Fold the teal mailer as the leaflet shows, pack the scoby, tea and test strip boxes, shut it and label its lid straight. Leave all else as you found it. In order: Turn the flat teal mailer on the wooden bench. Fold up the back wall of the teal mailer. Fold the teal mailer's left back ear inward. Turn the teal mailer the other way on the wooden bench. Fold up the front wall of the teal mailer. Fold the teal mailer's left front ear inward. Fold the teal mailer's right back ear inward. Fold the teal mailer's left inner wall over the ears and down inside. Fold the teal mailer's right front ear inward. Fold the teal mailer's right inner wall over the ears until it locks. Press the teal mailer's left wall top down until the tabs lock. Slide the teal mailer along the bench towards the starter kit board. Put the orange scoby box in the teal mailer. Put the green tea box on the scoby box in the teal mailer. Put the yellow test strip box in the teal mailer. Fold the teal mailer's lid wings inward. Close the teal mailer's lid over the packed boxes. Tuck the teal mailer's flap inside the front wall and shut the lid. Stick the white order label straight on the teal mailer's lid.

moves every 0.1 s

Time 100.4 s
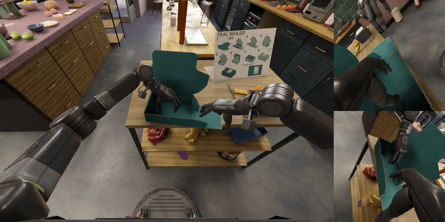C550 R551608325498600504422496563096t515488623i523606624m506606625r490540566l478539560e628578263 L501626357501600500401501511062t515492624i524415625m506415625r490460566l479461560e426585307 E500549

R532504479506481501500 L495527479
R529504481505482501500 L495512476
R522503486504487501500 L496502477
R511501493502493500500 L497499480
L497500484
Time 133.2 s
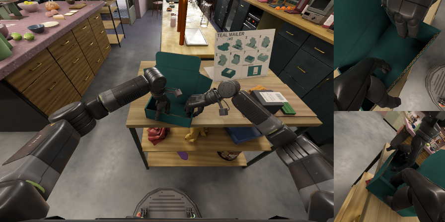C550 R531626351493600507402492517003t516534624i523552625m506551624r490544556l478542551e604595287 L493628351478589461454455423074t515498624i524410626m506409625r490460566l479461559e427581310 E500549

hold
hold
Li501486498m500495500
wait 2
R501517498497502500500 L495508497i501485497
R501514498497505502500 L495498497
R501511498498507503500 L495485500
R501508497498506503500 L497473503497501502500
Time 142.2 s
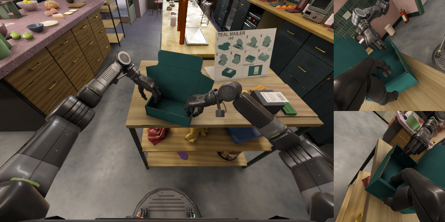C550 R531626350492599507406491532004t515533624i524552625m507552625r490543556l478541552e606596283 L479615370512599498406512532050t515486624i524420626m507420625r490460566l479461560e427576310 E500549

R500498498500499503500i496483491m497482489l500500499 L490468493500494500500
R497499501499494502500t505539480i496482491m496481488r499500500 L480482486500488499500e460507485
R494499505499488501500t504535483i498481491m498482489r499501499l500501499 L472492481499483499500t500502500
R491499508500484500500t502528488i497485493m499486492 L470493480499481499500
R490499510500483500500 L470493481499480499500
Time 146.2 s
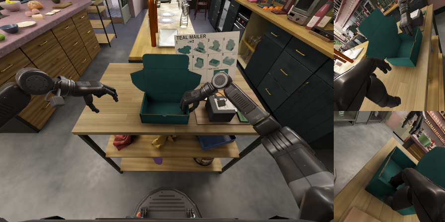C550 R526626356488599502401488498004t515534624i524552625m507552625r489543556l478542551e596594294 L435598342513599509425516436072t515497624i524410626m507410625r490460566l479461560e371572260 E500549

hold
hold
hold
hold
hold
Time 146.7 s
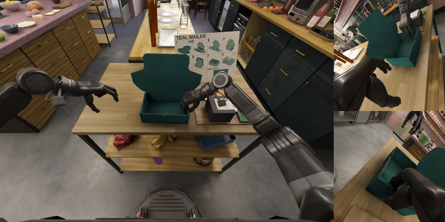C550 R526626356487599502401487498004t515534624i523553625m506552625r489543556l478542551e595594294 L436598342513599509425516436072t515497624i524410626m507410625r490460566l479461560e370572260 E500549

R502499497500499500500
R503499495500497500500
R504499494500496500500
R504499494500497500500t501521492i498490496m499488493
Rt500507498i500496499m500496498
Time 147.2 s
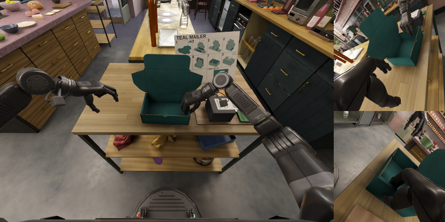C550 R527626354488599501401488494004t515534624i523553626m504552625r489543556l478542551e596594293 L436598342513599509425516436072t515497624i524410626m507410625r490460566l479461560e370572260 E500549

R502498498501501500500t500499500i500501500m501500500
R501498499t500499500i500501500m502502500
R501497499501502500500t500499500i499502500m501502500
R500497499500503500500t500499500i500502500m501502500
R501497499500503500500t500496500i500507500m500507500r500499501l500499501
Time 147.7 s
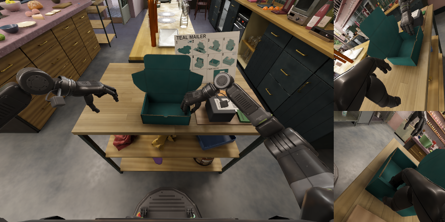C550 R527625354488599503401488496010t515531625i523556626m506555626r489543556l478542551e597594293 L436598342513599509425516436072t515497624i524410626m507410625r490460566l479461560e370572260 E500549

R501498499501502500500t500491499i500512499m500513499r500500503l500500503
R501497499501502500500t500500499i501503500m500504500r500499504l500499504
R501493498500501499500t500498500i501504500m501505500r501496505l501498506
R503487499500501497500t500494500i501507500m501508500r500498506
R503482499500500495500t500487501i500514500m500514500r500499505l501500502
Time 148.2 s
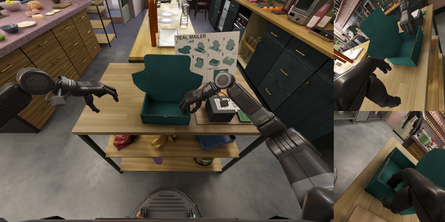C550 R528623354490599503401490499027t515525624i524566626m506567625r490540562l478539557e598593293 L436598342513599509425516436072t515497624i524410626m507410625r490460566l479461560e370572260 E500549

R502480499500500495500t500484500i500517500m500517500l500500502
R501473499500500495500t500487500i500514500m500514500r500500502
R502467499500501495500t500502500i500499500m500499500
R513468499500506496500t500501500i500499500m500499500l501500501
R525475499500512498500t500496500i500505500m500505500
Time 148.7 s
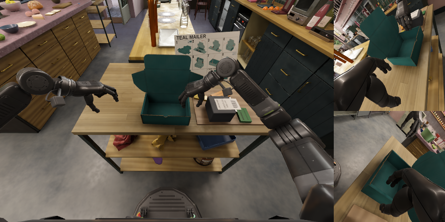C550 R530610354498600504400498502051t515513625i524579626m506580626r490540566l478539559e599586296 L436598342513599509425516436072t515497624i524410626m507410625r490460566l479461560e370572260 E500549

R537483499501518500500t500487500i500513500m500513500
R541488500501520502500t500488500i500513500m500513500
R543492503501521503500
R542494508500521503500
R539496515500521502500
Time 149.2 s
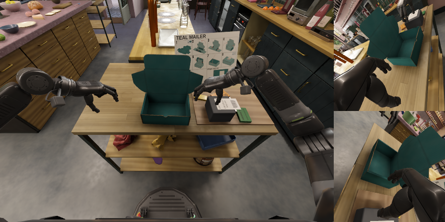C550 R549604356497600505406496535080t515499625i524595626m506595626r490540566l479539560e612584286 L435598342513599509425516436072t515497624i524410626m507410625r490460566l479461560e370572260 E500549

R537497522500521502500
R534499530501521502500
R533500536501521502500
R531500539501521502500
R531501540501521502500
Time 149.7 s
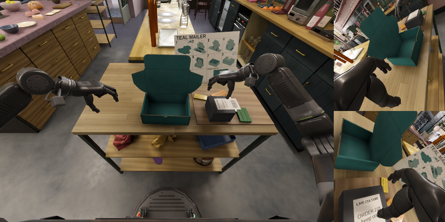C550 R565604371496600507425492566081t515499625i524595626m506595626r490540566l479539560e613582286 L435598342513599509425516436072t515497624i524410626m507410625r490460566l479461560e370572260 E500549

R531501541501521502500
R531501541501520502500e490492515
R527500537501518502500e490491515
R522500530501515501500
R513500518501509500500
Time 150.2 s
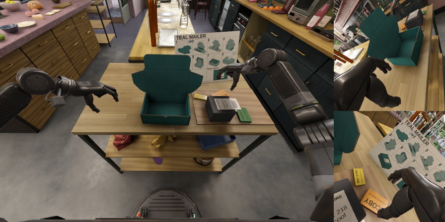C550 R579605390494599509450490586081t515499625i524595626m506595626r490540566l479539560e608579292 L436598342513599509425516436072t515497624i524410626m507410625r490460566l479461560e370572260 E500549

hold
hold
hold
hold
hold
hold
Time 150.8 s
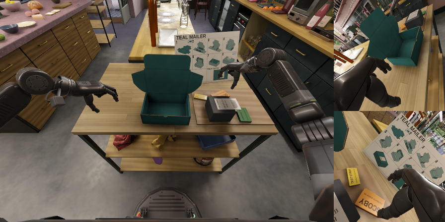C550 R581605392495599510452489587081t515499625i524595626m506595626r490540566l479539560e608578293 L435598342513599509425516436072t515497624i524410626m507410625r490460566l479461560e370572260 E500549

R501499498500501500500
hold
R501498498
hold
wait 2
R500511500498500499500t500499500i500501500m500501500
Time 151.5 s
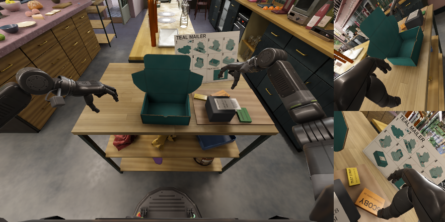C550 R581605391495599509453489588081t515499625i524595626m506595626r490540566l479539560e608578293 L435598342513599509425516436072t515497624i524410626m507410625r490460566l479461560e370572260 E500549

R500524501496500498500
R499537502494500497500
R500540502495500497500
R500537499496500498500
R501530497497500498500
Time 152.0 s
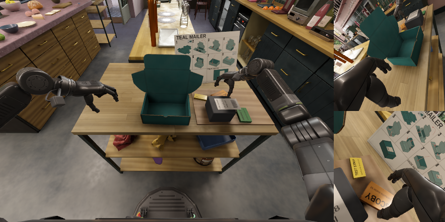C550 R581621392499600501453498588083t515498625i524596626m506596626r490540566l479539560e603582295 L436598342513599509425516436072t515497624i524410626m507410625r490460566l479461560e370572260 E500549

R500524495
R500520494
R501514495
hold
hold
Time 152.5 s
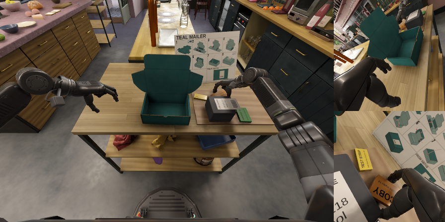C550 R581630390500600500453500588083t515498625i524596626m506596626r490540566l479539560e603586293 L435598342513599509425516436072t515497624i524410626m507410625r490460566l479461560e370572260 E500549

Rt500502500i500499500m500498500
Rt500504500i500497500m500495500
hold
Rt500503500i500497500m500495500
Rt500503500i500497500m500495500
Rt500503500m500495500
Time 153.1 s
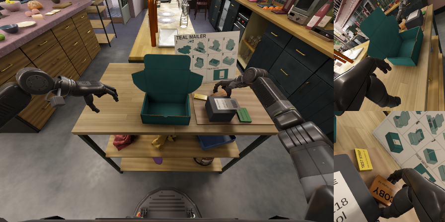C550 R581630390500600500453500588072t515503625i524591626m506589626r490540566l479539560e603586293 L436598342513599509425516436072t515497624i524410626m507410625r490460566l479461560e370572260 E500549

Rt500503500i500497500m500495500
Rt500503500m500495500
Rt500503500i500497500m500495500
Rt500503500i500497500m500495500
Rt500503500m500495500
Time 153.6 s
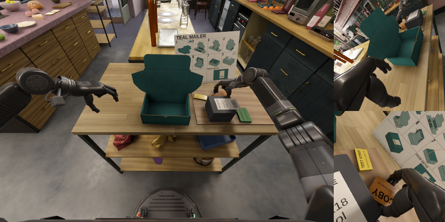C550 R581630390500600500453500588062t515507625i524587626m506582626r490540566l479539560e603586293 L436598342513599509425516436072t515497624i524410626m507410625r490460566l479461560e370572260 E500549

Rt500499500i500497500m500499500
Ri500497500
Ri500497500
Rt500499500i500496500
hold
Ri500496500
Ri500495500
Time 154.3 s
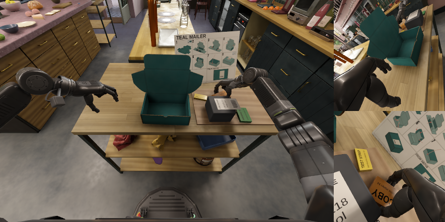C550 R581630390500600500453500588060t515505625i524580626m506581626r490540566l479539560e603586293 L436598342513599509425516436072t515497624i524410626m507410625r490460566l479461560e370572260 E500549

hold
Rt500504500i500499499m500497499l500500499
Rt500510500i499498499m500495499r500500497l500500497
hold
Rt501509500i500495500m500495499r500500497l501500497
Rr500500497
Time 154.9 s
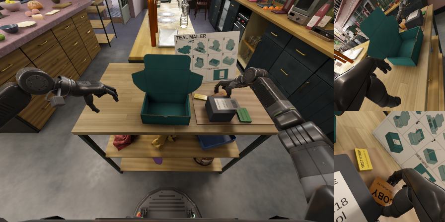C550 R581630390500600500453500588057t515507625i524579626m506579625r490540562l479540556e603586293 L436598342513599509425516436072t515497624i524410626m507410625r490460566l479461560e370572260 E500549

Rl501501498
Rr500500497l500500498
hold
Rr500501497l500500498
R500496500
R500486502
R500472505501500501500r500501498l500501498
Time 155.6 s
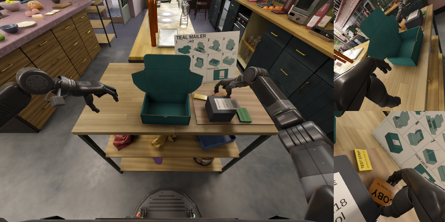C550 R581629391500600500453500588057t515507625i524579626m506579625r490541558l479540553e603585294 L435598342513599509425516436072t515497624i524410626m507410625r490460566l479461560e370572260 E500549

R500456504503500502500
R500447500506500503500
R501449496507500503500r499501499l500501499
R501460494506500503500e514490493
R501477495
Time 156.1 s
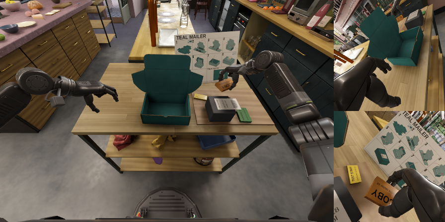C550 R581607392496600509453491588057t515507625i524579626m506579625r490542556l478542551e607579293 L436598342513599509425516436072t515497624i524410626m507410625r490460566l479461560e370572260 E500549

R500491498501500501500
hold
hold
hold
R492497487501503500500
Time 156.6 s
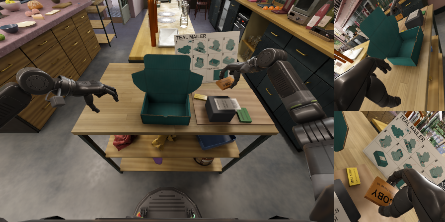C550 R581605391495599509453489588057t515507625i524579626m506579625r489542556l478542551e608578292 L436598342513599509425516436072t515497624i524410626m507410625r490460566l479461560e370572260 E500549

R484497474500506500500
R475497461500509500500
R469497454500511500500
R465497450500512500500
R465496450500512501500
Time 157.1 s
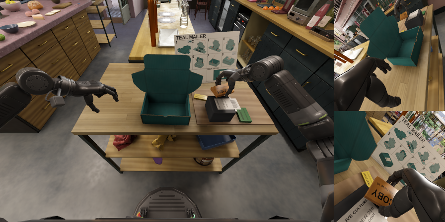C550 R569604374497599511467489594057t515507625i524579626m506579625r489542556l478542551e616583282 L435598342513599509425516436072t515497624i524410626m507410625r490460566l479461560e370572260 E500549

R465496451499512501500
R464496452499511500500
R458497457499511500500
R452498465500511500500
R445499479499510500500
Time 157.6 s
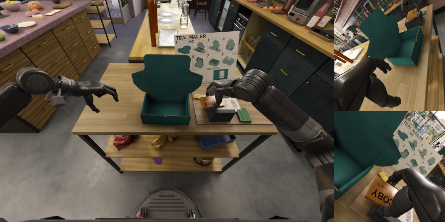C550 R550603352499599511486488598057t515507625i524579626m506579625r489542556l478542551e614588281 L435598342513599509425516436072t515497624i524410626m507410625r490460566l479461560e370572260 E500549

R441500491499508500500
R439500501499506500500
R440501506500505500500
R440501508500505500500e443502532
R440502508500505500500e443499528
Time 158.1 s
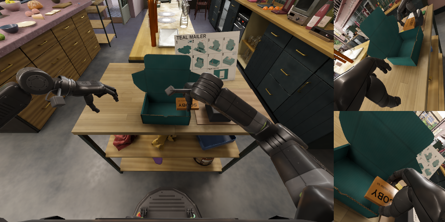C550 R520604351500599511498489599057t515507625i524579626m506579625r489542556l478542551e588593298 L436598342513599509425516436072t515497624i524410626m507410625r490460566l479461560e370572260 E500549

R444509509499505500500
R451520511497505500500
R468535512495503501500
R484546512494501501500
R497548510495500501500
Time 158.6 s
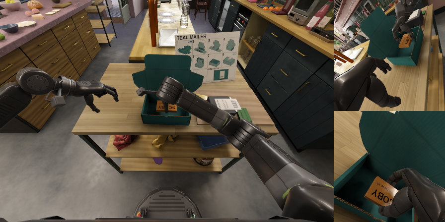C550 R500617357501600504504496600057t515507625i524579626m506579625r489542556l478542551e569596302 L436598342513599509425516436072t515497624i524410626m507410625r490460566l479461560e371572260 E500549

R501541507496500501500e500511492
R502531504
R502523501t500507500i499497500m500497500r500501500
R501513499500500500500t500502500i500499500m500499500r500501500
Rt500499500i500501500m500501500r500499500
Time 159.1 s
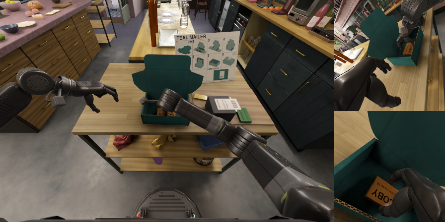C550 R500632359500600500504500600058t515506625i524579626m506579625r490543556l478542551e569601299 L436598342513599509425516436072t515497624i524410626m507410625r490460566l479461560e371572260 E500549

R501499499t500499500i500501500r500499500
Rt500498500i500502500m500502500
Rt500498500i500502500m500502500
Rt500494500i500507500m500507500r500500501l500499501
Ri500511500m500511500r500498503l501497503
Rt500497500r500499506l500499504
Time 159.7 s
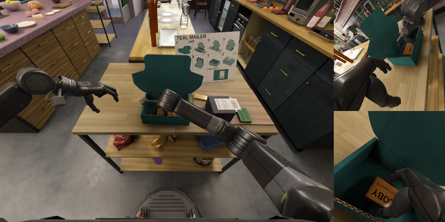C550 R500632359500600500504500600073t515500625i524588626m506587625r490541557l478540552e568601299 L436598342513599509425516436072t515497624i524410626m507410625r490460566l479461560e371572260 E500549

Rt500501500r500499504l501499503
Rt500502500l501499505
Rt500502500r500500502l501499504
R501497499l500500504
R501487497501500500500r500500502l500500502
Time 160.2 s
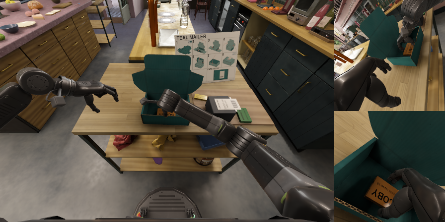C550 R500632359500600500504500600076t515501625i524592626m507592625r490540563l479539558e568601299 L436598342513599509425516436072t515497624i524410626m507410625r490460566l479461560e371572260 E500549

R501474495503500500500r500500502
R501460492505500500500r500500502
R502451490505500500500r500500502
R509448489505500500500e507483511
R519453488505500500500t500497500i500504500m500504500e515483508
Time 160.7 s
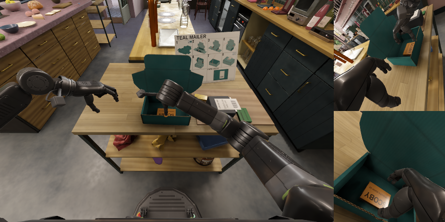C550 R501613356500600507504493600076t515501625i524592626m506592625r490540566l478539559e570596303 L436598342513599509425516436072t515497624i524410626m507410625r490460566l479461560e371572260 E500549

R536466488t500491500i500509500m500509500
R548480489502500500500t500487499i499509500m500513500
R556491490i499508499
R557495491i500504499
R556496491i500503499
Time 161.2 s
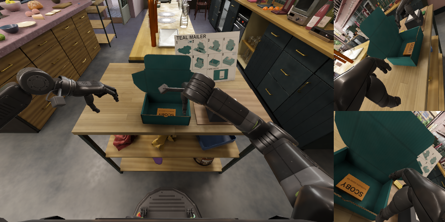C550 R523603351500599511504489599096t515488623i523604625m507606625r490540566l478539559e589594297 L436598342513599509425516436072t515497624i524410626m507410625r490460566l479461560e370572260 E500549

R555496491e548493474
R556497491
R557498492
R557499493
R557500494
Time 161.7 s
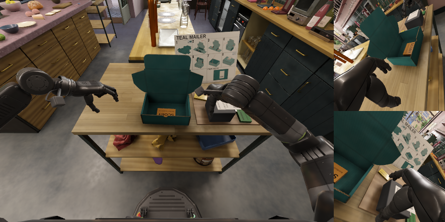C550 R550602348500599511504489599096t515488623i523606624m507606625r490540566l478539559e612590282 L436598342513599509425516436072t515497624i524410626m507410625r490460566l479461560e370572260 E500549

R556501496
R556501497
R555501497e533472458
R556502497500500499500
R556502498
